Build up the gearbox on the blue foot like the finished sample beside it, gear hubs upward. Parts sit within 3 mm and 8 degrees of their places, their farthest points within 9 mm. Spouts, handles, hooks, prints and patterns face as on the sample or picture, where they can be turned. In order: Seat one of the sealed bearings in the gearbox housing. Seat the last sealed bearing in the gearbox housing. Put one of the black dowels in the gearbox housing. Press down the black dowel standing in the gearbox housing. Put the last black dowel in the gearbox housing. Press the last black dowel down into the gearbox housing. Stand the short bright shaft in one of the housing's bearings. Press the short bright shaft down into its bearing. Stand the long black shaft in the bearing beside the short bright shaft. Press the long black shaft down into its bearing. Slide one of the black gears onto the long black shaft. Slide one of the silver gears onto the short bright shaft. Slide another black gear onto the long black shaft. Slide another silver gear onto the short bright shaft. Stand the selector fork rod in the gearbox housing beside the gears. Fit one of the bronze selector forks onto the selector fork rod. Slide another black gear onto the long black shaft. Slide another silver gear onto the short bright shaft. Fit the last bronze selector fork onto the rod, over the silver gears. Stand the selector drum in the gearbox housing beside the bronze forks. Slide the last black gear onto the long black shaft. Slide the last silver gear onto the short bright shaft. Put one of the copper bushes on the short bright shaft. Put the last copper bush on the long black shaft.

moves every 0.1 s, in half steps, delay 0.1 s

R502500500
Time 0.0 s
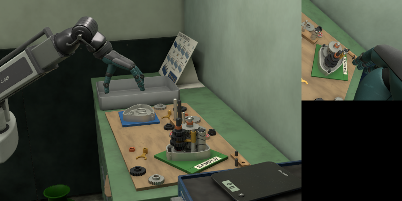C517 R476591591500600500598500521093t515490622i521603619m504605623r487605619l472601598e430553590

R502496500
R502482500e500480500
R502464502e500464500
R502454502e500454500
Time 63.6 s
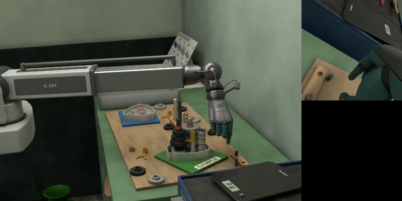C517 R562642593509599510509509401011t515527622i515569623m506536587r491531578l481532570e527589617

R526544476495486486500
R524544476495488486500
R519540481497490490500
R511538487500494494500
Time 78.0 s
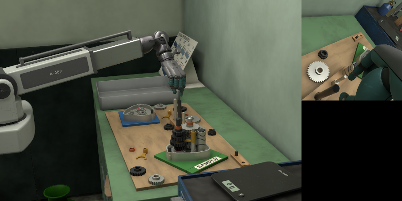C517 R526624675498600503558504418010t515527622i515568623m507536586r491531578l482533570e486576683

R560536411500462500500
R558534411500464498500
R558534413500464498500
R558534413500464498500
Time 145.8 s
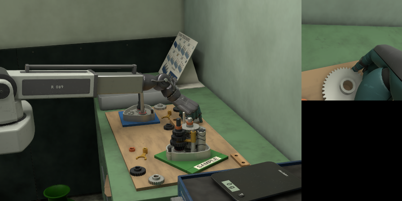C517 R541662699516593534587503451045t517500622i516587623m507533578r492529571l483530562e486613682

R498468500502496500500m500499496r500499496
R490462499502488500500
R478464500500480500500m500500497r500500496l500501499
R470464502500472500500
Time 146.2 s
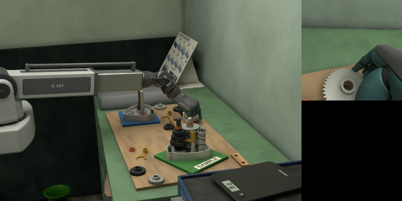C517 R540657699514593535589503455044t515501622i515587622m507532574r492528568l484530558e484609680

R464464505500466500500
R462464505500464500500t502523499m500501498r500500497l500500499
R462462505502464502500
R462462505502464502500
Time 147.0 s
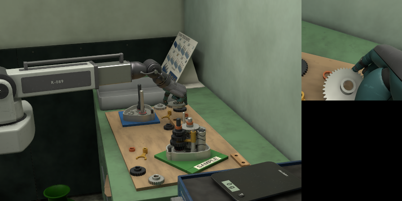C517 R523642702496593537600503504044t515501622i515587622m507533570r492528564l483531556e475596669

R462464505502464502500
R462464507500462502500
R460462507500462500500
R462464505500464500500
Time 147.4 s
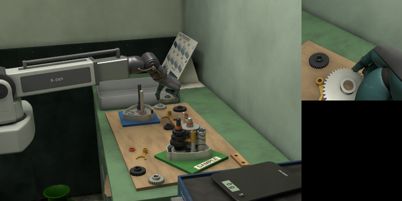C517 R514635704486593534595503532044t516501622i515587622m507533570r492528564l483531556e473590665

R462464505500464502500
R464466507502466502500
R466468507502468502500
R472472504500474502500
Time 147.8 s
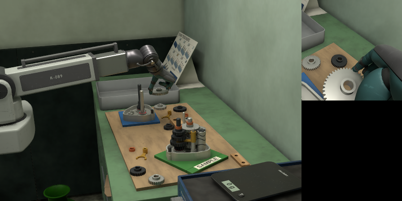C517 R505627706478593529583502556044t516501622i515587622m507533570r492528564l483531556e473584663

R480480501500480502500
R490490501t503523499
R500494498500496502500
R502496498
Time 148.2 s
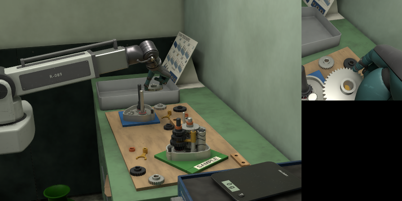C517 R500624706473593526574503568044t516501622i515587622m507533570r492528564l483531556e473580663

hold
hold
hold
R480500503
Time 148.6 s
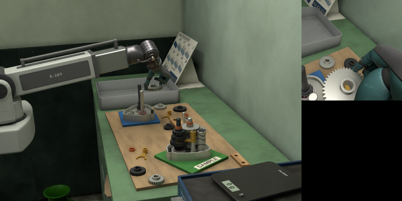C517 R500623706472593525573503568044t517501622i515587622m507533570r492528564l483531556e473580663

R457502509
R445502512
R447502512502500500500
R460508507
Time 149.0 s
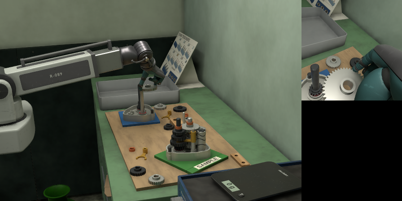C517 R492624708472593525573503568044t517501622i515587622m507533570r492528564l483531556e466581665

R480516501
R496524500
R502528500
R504532500
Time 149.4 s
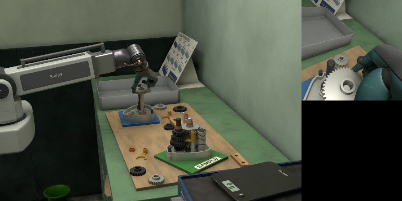C517 R486628710473593526573502568044t517501622i515587622m507533570r492528564l483531556e460585665

R504536500t500523499
R502544498
R502554498
R502560498
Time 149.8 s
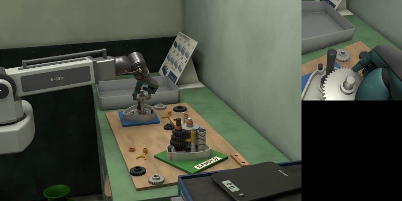C517 R487637710472592526573503568044t516501622i515587622m507533570r492528564l483531556e460592665

R502558498
R502548498
R502534498
R502518498
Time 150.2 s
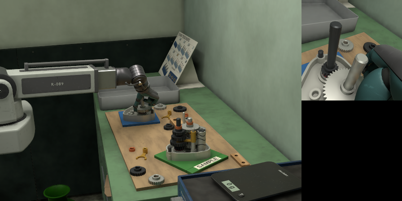C517 R487650710472592526573503568044t516501622i515587623m507533570r492528564l483531556e460602665

hold
hold
R502504498t500517500i500485501
Rt500506500i500495500r500500499
Rt500499500i500501500r500500499
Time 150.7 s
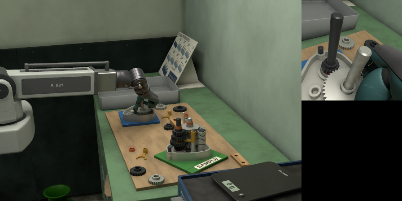C517 R487652710473592526573502568044t517501622i515587623m507533570r492528564l483531556e460604665

Rr499500500
Rt499499500i500501500r499500500
Rt499499500r500501500
R502498500t499498500i500502500r501500500
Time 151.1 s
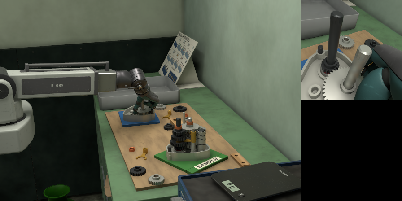C517 R487652710473593526573502568047t517499622i515589622m507533570r492528565l483531556e460604665

R502484500t500497500
R502466498
R502446498t500499500i500502500m500500503r499500502l500500502
R502430498t499502500i500503499m500501508r499501505l500500505
